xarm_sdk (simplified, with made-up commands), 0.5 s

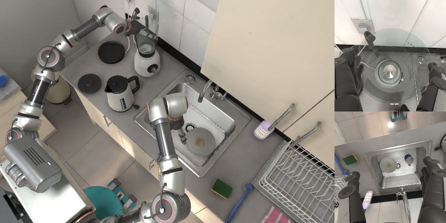R 581 -148 392, 0 0 -100, 0 100 0, 126, tips 0 -75 145, 23 74 147, 0 74 147, -23 74 147. L 873 395 359, 75 5 -66, 7 -100 0, 126, tips 0 88 137, 23 -66 147, 0 -68 147, -23 -64 148. Base. Camera 251 -422 1441, 32 30 -90, 74 -67 4
right.set_servo_cartesian([580.6, -148.1, 391.9, -180.0, 0.0, 179.9])
right.set_gripper_position(850)
right.move_thumb(0.0, -75.3, 145.1)
right.move_index(23.0, 73.6, 146.7)
right.move_middle(0.0, 73.6, 146.7)
right.move_ring(-23.0, 73.6, 146.7)
left.set_servo_cartesian([872.6, 395.2, 358.8, 179.7, -48.9, 3.9])
left.set_gripper_position(850)
left.move_thumb(0.0, 87.8, 136.9)
left.move_index(23.0, -66.2, 146.8)
left.move_middle(0.0, -67.6, 146.6)
left.move_ring(-23.0, -63.9, 147.7)
base.move(0.0, 0.0, 0.0)

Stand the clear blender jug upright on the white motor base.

right.set_servo_cartesian([578.9, -149.6, 392.6, -180.0, 0.0, 179.9])
left.set_servo_cartesian([871.1, 396.7, 362.3, 179.9, -49.2, 4.0])
left.set_gripper_position(825)
left.move_thumb(0.0, 68.2, 146.4)
left.move_index(23.0, -46.6, 149.6)
left.move_middle(0.0, -53.6, 149.6)
left.move_ring(-23.0, -46.3, 150.2)
base.move(0.2, 0.0, 0.0)
